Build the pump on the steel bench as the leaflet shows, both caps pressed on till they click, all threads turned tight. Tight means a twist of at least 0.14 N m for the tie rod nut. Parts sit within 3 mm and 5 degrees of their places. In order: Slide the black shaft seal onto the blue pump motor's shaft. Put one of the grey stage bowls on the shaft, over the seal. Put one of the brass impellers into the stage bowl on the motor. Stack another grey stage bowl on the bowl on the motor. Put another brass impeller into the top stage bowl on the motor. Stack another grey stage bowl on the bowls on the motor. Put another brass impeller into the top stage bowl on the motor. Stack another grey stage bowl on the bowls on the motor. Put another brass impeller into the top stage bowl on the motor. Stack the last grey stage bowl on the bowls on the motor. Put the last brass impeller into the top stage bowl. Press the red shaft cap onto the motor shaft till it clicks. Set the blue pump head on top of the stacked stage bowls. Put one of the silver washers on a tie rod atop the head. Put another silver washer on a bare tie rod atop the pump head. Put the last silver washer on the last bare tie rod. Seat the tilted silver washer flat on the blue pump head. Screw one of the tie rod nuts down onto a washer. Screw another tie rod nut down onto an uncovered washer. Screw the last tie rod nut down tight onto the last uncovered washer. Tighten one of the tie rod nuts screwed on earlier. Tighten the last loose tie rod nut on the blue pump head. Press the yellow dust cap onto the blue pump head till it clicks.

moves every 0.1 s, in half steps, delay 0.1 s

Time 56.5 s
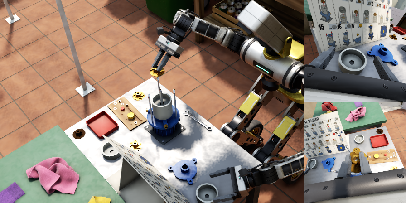C546 R481778561441564451436500577021e514779650 L529844460405531498498500600100e648823489

R508524462500504500500
R503510482
hold
hold
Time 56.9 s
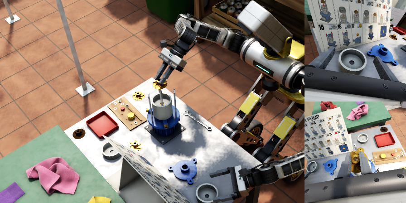C546 R482784551440565453438500579021e515780642 L529844460405531498498500600100e648823489

hold
R500516502500502500500
R500532504500506502500
R498536502
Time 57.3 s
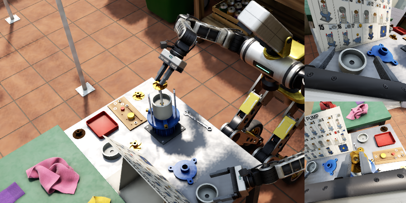C546 R482786552439565454439500579021e514780643 L529844460405531498498500600100e648823489

R500528502500502500500
R500524502
R500520500
R500516500
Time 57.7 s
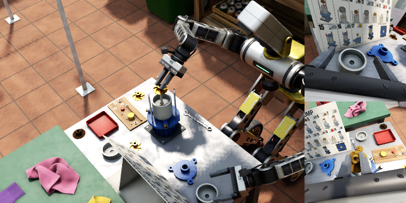C546 R482793552438564455441500580021e513783644 L529844460405531499498500600100e648823489

R500514500
R500508500
hold
hold
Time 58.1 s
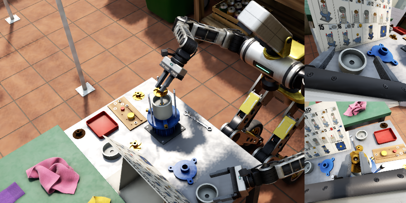C546 R482795552438564454440500580021e512784645 L529844460405531498498500600100e648823489

R500516500500500500504 L492514502
R500534500 L484528501
R500554500 L480540501
R500562500e491520512 L480540499
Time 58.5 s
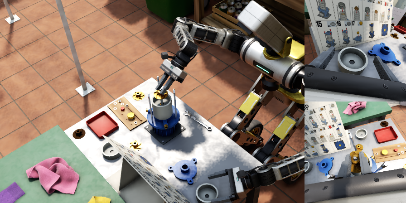C546 R482800552438564454440500580021e511786645 L527848460405531499498500600100e646825490

R500560500 L484534499
R500544500 L490522499500500500495
R500530500 L494510500
R500518500500500500510 L498504500500500500495
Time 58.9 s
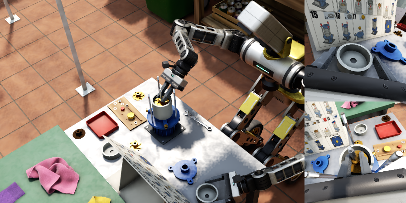C546 R482812552438564455440500580021e509790647 L524854460405531499499500600095e642830490

R500508500498500500508
R500502500 L502498500500500500495
L500500500
R502496502 L500498500500500500495
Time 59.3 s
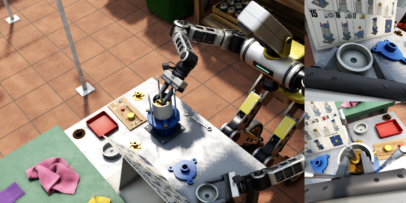C546 R482813552438564454440500580029e509792648 L524854460405531499499500600087e641830490

R510486507 L500484500
R519474513 L500464500500500500495
R531466524 L500436502
R542462533 L500414504
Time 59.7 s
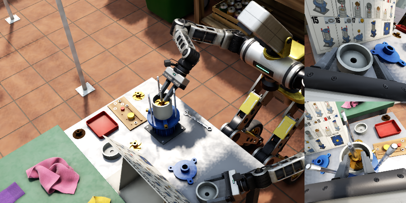C546 R485809554438564454440500580029e509790648 L524849460405531499499500600087e642828490

R559464546 L499400512500502500500
R571468556502502500511e505492518 L499396520500504500500e504438498
R560478564502506500500e512478539 L496396530500506500500e502440502
R542492571500510498500e515476549 L496398536500508500500e498446504
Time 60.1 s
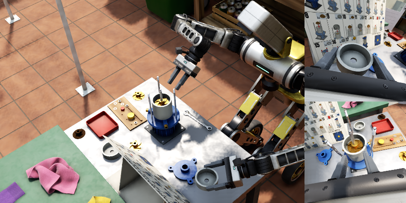C546 R498802564438564455441500581040e511787654 L524828463405531500500500600087e643816489

R517504581500516498500 L496398542500510500500
R493522588502522498500 L494400542500508500500
R467538588500528500500 L491402544500508502500
R449550583500532500500 L491404548500510502500
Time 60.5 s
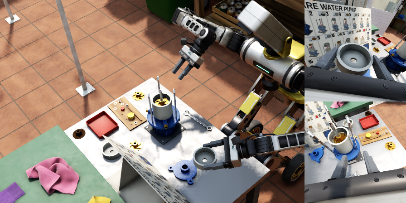C546 R500804582432564463452500588040e513786666 L523806472405531507507500600087e642805490

R434560566502530498500 L487408557500510500500
R425564550502526500500 L482412565500510500500
R421566543500526500500e500532528 L478422573500512500500
R422566539500526500500e499532522 L473430579500512500500
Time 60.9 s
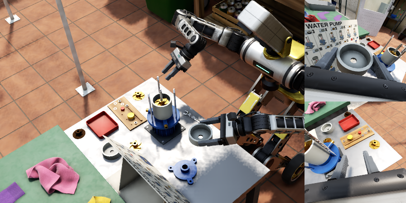C546 R485817596426564479472500596040e512795676 L520786485406531514515500599087e637796493

R420564537500526500500e497530514 L469440586500512500500
R418568535500526500500 L465448590500514502500
R418566531500526500500 L462458594500514502500e460466528
R418566529500526500500 L460466596500512500500
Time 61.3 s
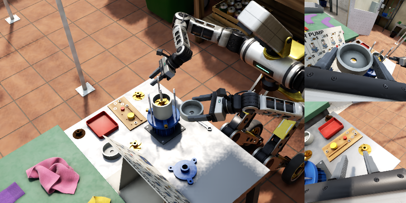C546 R468832604424564494492500600040e512802679 L512774504408531523525500597087e629788498

R422562525500526500500 L456478598500512500500
R431556520500524502500 L452488595500512500500
R449542513500518502500 L448502593500510502500
R468526506500510500500 L446512593500510502500
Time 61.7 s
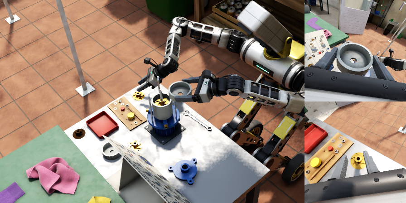C546 R452845609424564508511500599040e509807676 L503770525410531531533500594087e619782505

R484510501500504500500 L443526589500508500500
L443534581500506500500
R500500500 L446542573500504500500
L450542563500504500500
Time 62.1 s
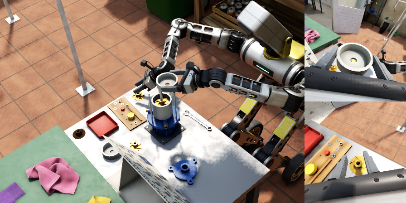C546 R449847610424564511514500599040e508808674 L490776544412531536538500592087e607782513

L463534548
L476522529500502502500
L489510513
hold
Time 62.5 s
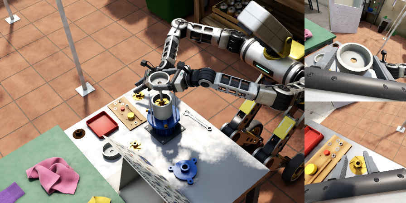C546 R449847610424564511514500599040e508808674 L483782553413531538540500592087e599785518

hold
hold
L502514498
L504530496
L502536496
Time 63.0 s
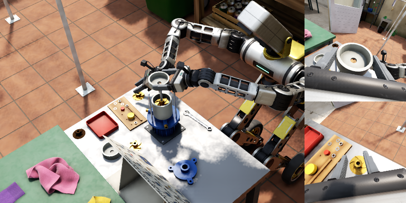C546 R449847610424564511514500599040e508808674 L483783553413530538540500592087e599785518

L502534498
L502538500
L500540498e507506490
L500550498
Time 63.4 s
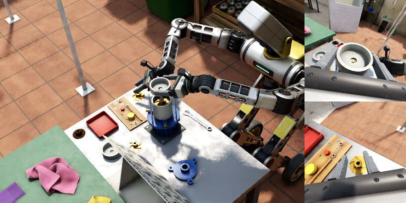C546 R449847610424564511514500599040e508808674 L484791553413531538540500592087e600788515

L500560500
L500554500
L500536500
L500522500500500498500
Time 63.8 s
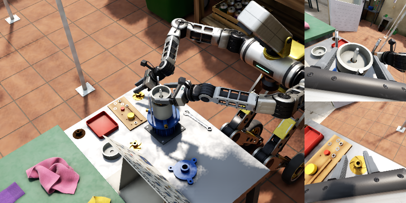C546 R449847610424564511514500599040e508808674 L483803553413530538540500592087e601791513

L500516500
hold
L500504500
hold
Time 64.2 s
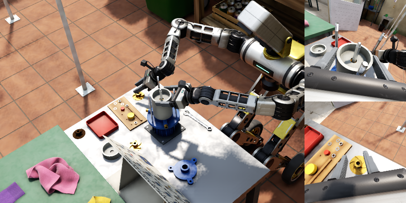C546 R449847610424564511514500599040e508808674 L483806553413531538540500592087e601792512

hold
R500512500500498500500 L500502500500500500510
R502524500500496500500
R502532500500496500500 L500500500
R502532500500496500500 L502498498
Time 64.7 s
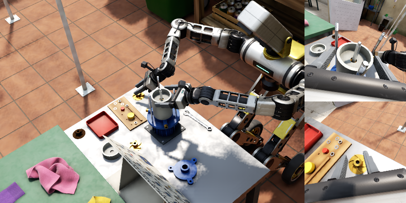C546 R449851610424564509512500599040e509809674 L483806553413531538540500592097e600792512

R502530500 L514498493
R500520500500498500460 L531496486
R500510500 L556494475
L576494466
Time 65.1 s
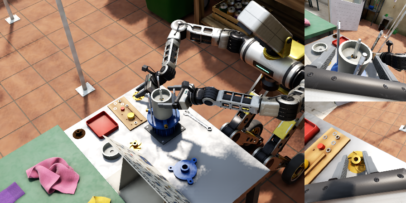C546 R449856610424564508510500600022e508811675 L488806550413531538540500592097e604791510

L588494461
L593494457
L587494445
R500498500 L580496435
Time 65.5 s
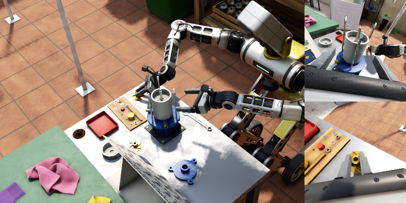C546 R449856610424564508510500600021e508811675 L507804541413530538540500592097e622788500

R500484500 L570500430
R500464500e502484500 L558500433
R500434500e504474502 L541500446
R498412500e506470504 L526502465
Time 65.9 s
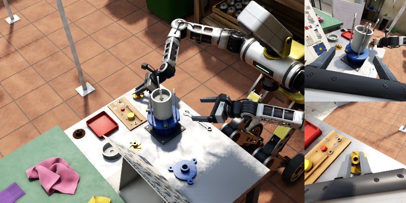C546 R449851610424564508510500600021e509809675 L522804527413531538540500592097e638796493

R494396504500498500500e508468506 L511502483
R490392505500496500500e508468504
R487392509500494500500
R485392511500492502500
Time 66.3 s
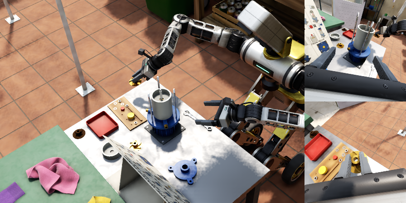C546 R448829611424565506508500600021e510803676 L524804523413531538540500592097e642799492

R483392511500492502500
R483392509500490500500
R486392499500486500500
R493392490500484502500e509458481
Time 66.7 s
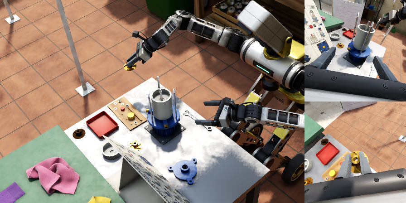C546 R445808613424565501502500600021e512796675 L524804523413531538540500592097e642799492

R502394474500478502500e510454473 L502500500
R508398458500470502500e508456466
R516406441500466502500
R524416429500462502500
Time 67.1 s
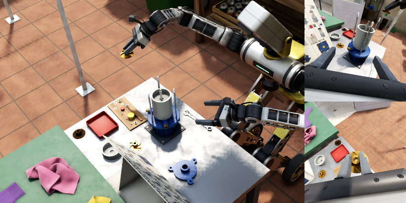C546 R445783606425564486481500598021e513787669 L524804524413531538540500592097e642799492

R535430418500460500500
R543446412500462500500
R552468407500468502500
R560490407500472502500
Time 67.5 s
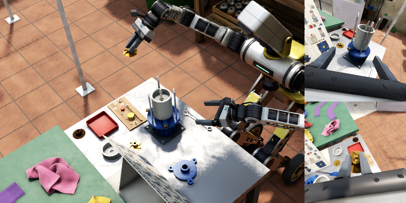C546 R453769588432564465454500589021e515780658 L524804524413531538540500592097e642799492

R563514412500480500500
R567530418500486500500
R567540422498490500500
R566546428498492498500
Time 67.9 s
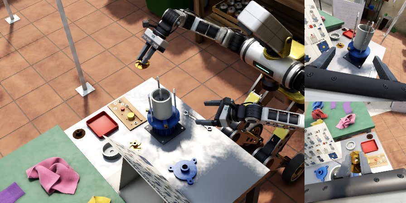C546 R467773569437564456442499582021e515779651 L524804524413531538540500592097e642799492

R562546432500494498500e502500474
R556540437500494500500
R543530452
R528520470500498500500
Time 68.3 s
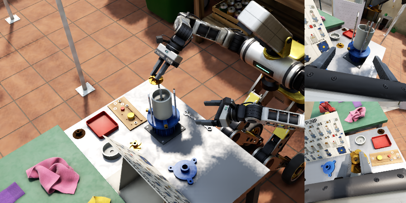C546 R480782554439564453438500579021e515779645 L524804524413531538540500592097e642799492

R513508487
R504502496
hold
hold
R500516500500496500500
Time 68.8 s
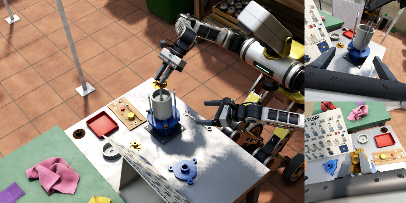C546 R482784552440564453438500579021e515780643 L524804524413531538540500592097e642799492

R500532500500494500500
R500534502
R502528502500498500500
R500524500
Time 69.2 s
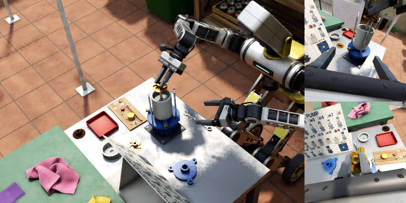C546 R482789552441564451436500577021e513782645 L524804524413531538540500592097e642799492

R498520500
R500516500
R502514500
R500510500
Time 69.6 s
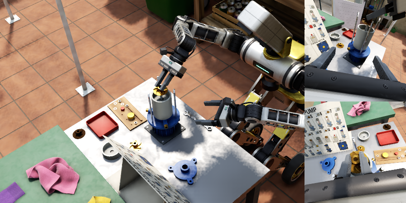C546 R482794552441564451436500577021e512784646 L524804524413531538540500592097e642799492

hold
hold
hold
R500516502
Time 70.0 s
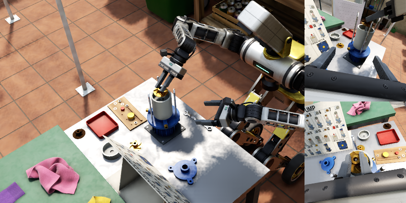C546 R482795551441564451436500577021e512785646 L524804524413531538540500592097e642799492

R500534502
R500544500
R502542500
R500532500
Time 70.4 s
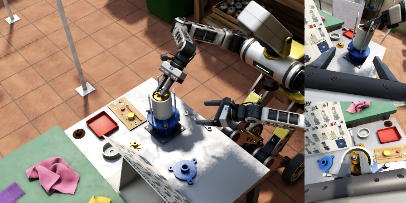C546 R482802552441564451436500577021e510788647 L524804524413531538540500592097e642799492

R500520500500500500510
R500508500500500500508
hold
hold
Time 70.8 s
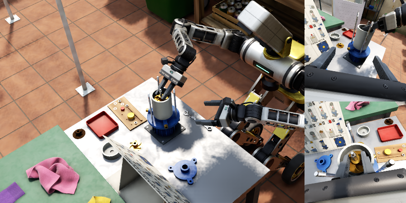C546 R482806552441564451436500577029e509790648 L524804524413531538540500592097e642799492

R502498502
R508488506
R513478511
R523470519e509480515
R532466528
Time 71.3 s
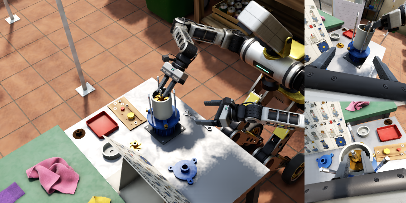C546 R484803553441564451436500577029e510789649 L524804524413531538540500592097e642799492

R548466541 L500498500
R557470549
R559472552
R555476547
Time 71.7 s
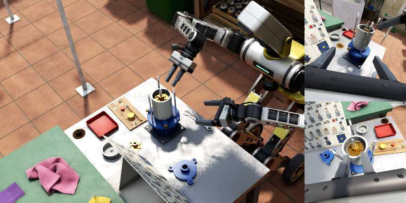C546 R495796563441564450436500577029e512785655 L524804524413531538540500592097e642799492

R542484535
R527490522
R513494511
hold
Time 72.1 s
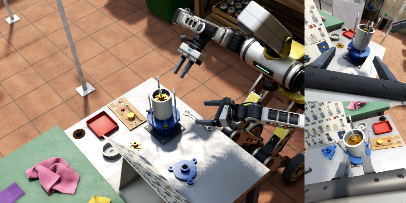C546 R503793569441564450436500577029e513783660 L524804524413531538540500592097e642799492

hold
hold
R500498500 L500498500
R500492500e502486502 L500490500e500486500
R500480500e502474502 L500480500e500474500
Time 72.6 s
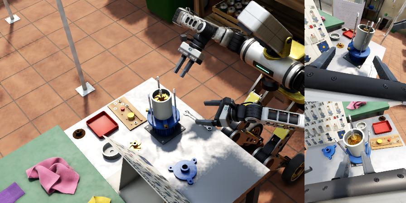C546 R503792569441564451436500577029e514783660 L524804523413531538540500592097e642799492

R500470500e500468502 L500470500e500468500
R500464500e500462500 L500464500e500462500
R500454500e500456498 L500454500e500456500
R500446500e502452498 L500446500e500452502
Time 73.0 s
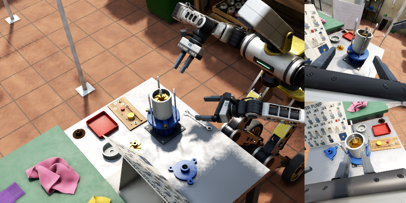C546 R503785569441564451436500577029e514776661 L524796523413531538540500592097e642792492

R500448500e502454498 L500448500e500454502
R500456500e500458498 L500456500e500458500
R500458500e500458500 L500460500e500458500
R500458500e500458500 L500460500e500458500
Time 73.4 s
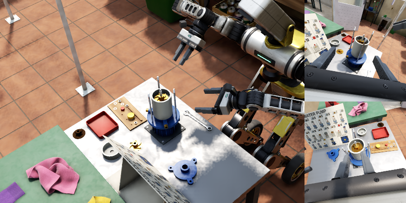C546 R503774569441564451436500577029e514766660 L524786524413531538540500592097e642782492

R500460500e500458500 L500460500e500460500
R500460500e500458500 L500460500e500460500
R500458500e500458500 L500458500e500458500
R500456500e500458500 L500454500e500456500
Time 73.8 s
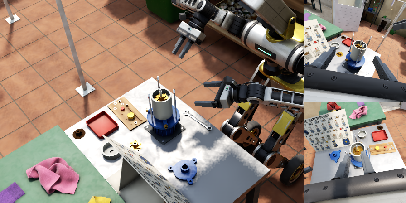C546 R503765569441564451436500577029e514757660 L524777524413531538540500592097e642773492

R500460500e500458500 L500458500e500458500
R500460500e500458500 L500460500e500460500
R500458500e500458500 L500460498e500460500
R500458500e500458500 L500460500e500458500
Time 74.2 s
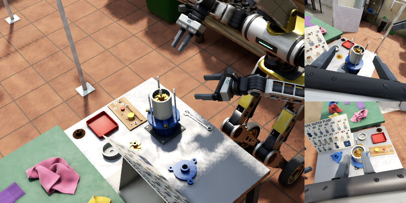C546 R503757569441564451436500577029e514747660 L524768524413531538540500592097e642764492

R500458500e500458500 L500458500e500458500
R500458500e500458500 L500458500e500458500
R500458500e500458500 L500458500e500458500
R500460500e500458500 L500460500e500458500
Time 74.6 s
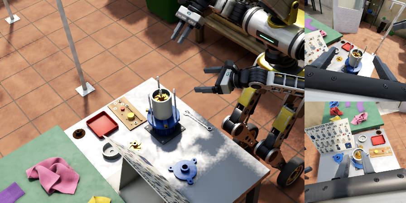C546 R503746569441564451436500577029e514738660 L524758524413531538540500592097e642755492

R500460500e500460500 L500460500e500458500
R500464500e500462500 L500464500e500462500
R500472500e498466502 L500472500e500466498
R498482500e498476502 L500482500e500476498
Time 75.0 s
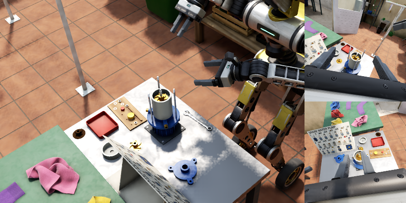C546 R503738569441564451436500577029e514729660 L524750524413531538540500592097e642746492

hold
R500500500
hold
hold
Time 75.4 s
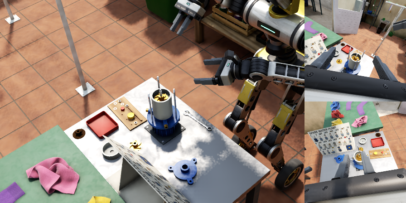C546 R503737569441564451436500577029e514726661 L524749523413531538540500592097e642743492

hold
B501500500
B508500500
B520500500
B535500500
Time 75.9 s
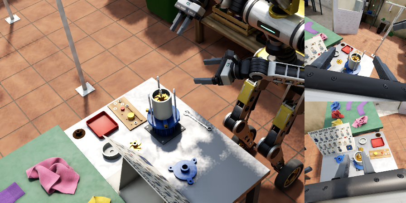C546 R503736569441564450436500577029e513726660 L523748523413531538540500592097e641743491

B547500499
B555500499
B559500499
B559500500
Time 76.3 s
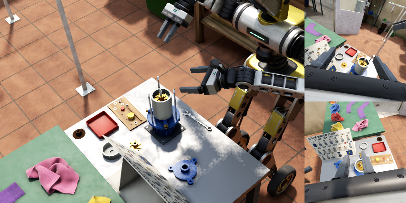C546 R488737557441564451436500577029e498726648 L508748511413531538540500592097e626743479

B555500500
B548500500
B537500499
B523500499
